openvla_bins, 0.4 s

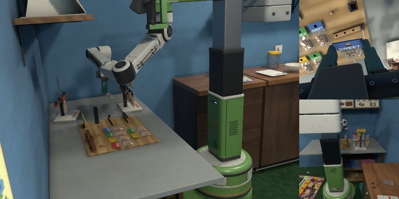R -268 -57 1739, -3 94 33, -22 -33 92, 51. Base. Camera 1459, -6 -96 -29

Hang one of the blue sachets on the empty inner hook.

76 108 182 117 119 178 134 128 128 128
